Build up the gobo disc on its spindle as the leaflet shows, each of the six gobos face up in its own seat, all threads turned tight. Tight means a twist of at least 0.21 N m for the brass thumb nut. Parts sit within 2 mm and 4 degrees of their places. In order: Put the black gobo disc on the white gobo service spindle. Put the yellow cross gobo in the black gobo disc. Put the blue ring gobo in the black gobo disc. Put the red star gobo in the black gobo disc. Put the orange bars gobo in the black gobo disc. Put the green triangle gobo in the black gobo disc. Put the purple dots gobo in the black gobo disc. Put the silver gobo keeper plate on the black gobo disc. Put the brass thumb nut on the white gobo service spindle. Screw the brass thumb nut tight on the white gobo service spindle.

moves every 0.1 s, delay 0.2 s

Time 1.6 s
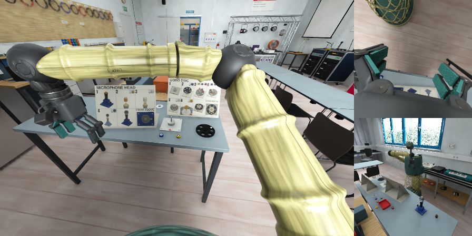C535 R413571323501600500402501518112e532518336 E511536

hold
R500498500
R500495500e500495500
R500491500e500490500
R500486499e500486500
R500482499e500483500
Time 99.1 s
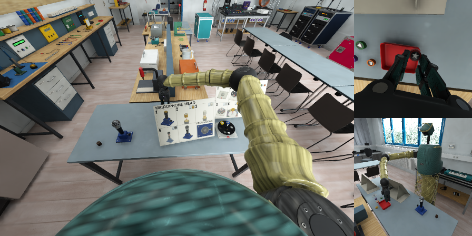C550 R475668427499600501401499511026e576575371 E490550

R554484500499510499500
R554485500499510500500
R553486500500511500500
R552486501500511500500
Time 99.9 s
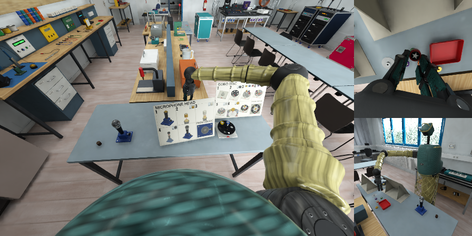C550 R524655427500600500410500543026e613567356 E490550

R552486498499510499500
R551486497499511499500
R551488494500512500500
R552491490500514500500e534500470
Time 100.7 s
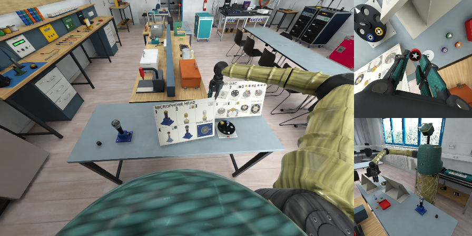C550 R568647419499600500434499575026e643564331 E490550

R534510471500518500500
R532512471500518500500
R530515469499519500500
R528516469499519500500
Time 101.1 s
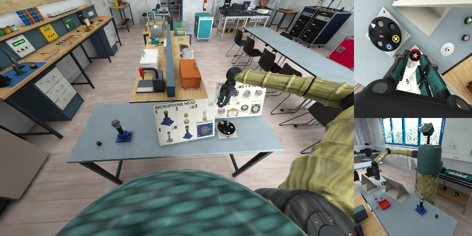C550 R583652407500600500457499590026e655566316 E490550

R527517469500518500500
R526519470500518500500
R524519471499519500500
R522520473499519499500
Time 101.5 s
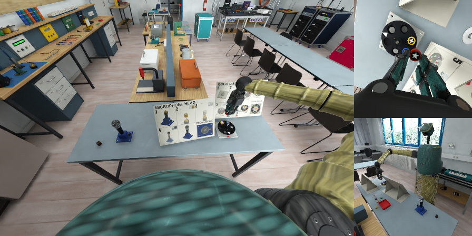C550 R594658395499600500481499598026e663570302 E490550

R519519478500518499500
R515518482500517500500
R511517486500516500500
R507516490500514500500
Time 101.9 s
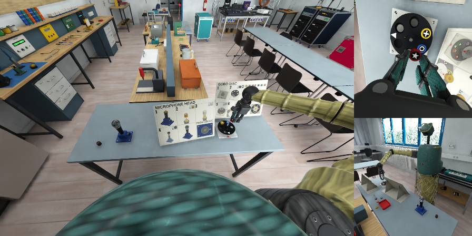C550 R602667385500600500509500600026e668573291 E490550

R504513494500511500500
R501510498500508500500
R500508499500505500500
R499508499
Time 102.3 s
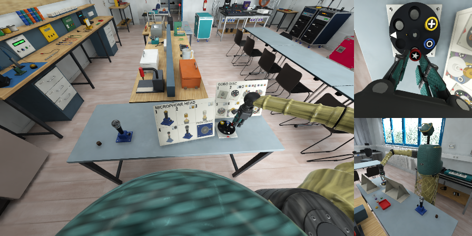C550 R605674383500600500527500596026e669574290 E490550

R499506499
hold
R500500500
hold
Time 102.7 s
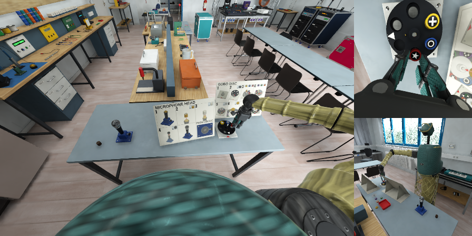C550 R605676382500600500527500596026e668574290 E490550

hold
R499499500
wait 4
R499499500
hold
hold
R499504500
R499508500
R500509499
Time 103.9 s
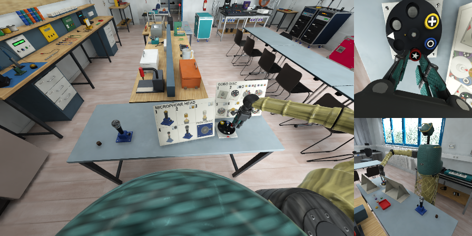C550 R605676383500600500527500596026e668574291 E490550

R500507499
R499505499
R499504500
hold
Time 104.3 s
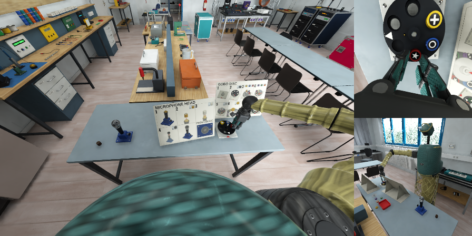C550 R605680382500600500527500596026e668574292 E490550

R500502500
hold
hold
hold
R500500500
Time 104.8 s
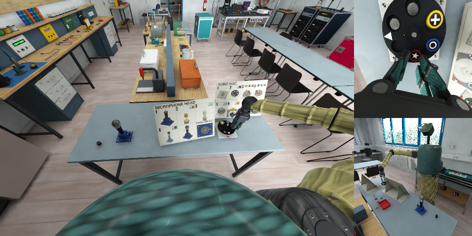C550 R605680383499600500527500596026e668574292 E490550

R500499500
R501501499
R501502499
R501503499
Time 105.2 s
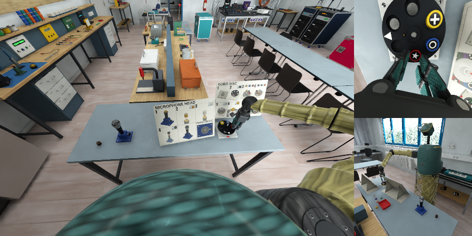C550 R605680383500600500527500596026e668574292 E490550

hold
hold
hold
hold
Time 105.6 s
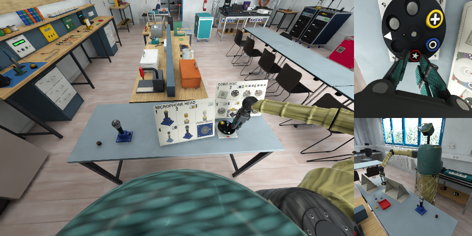C550 R605680383499600500527500596026e668574292 E490550

R500502499500500499510
R500502499500500499506
hold
hold
hold
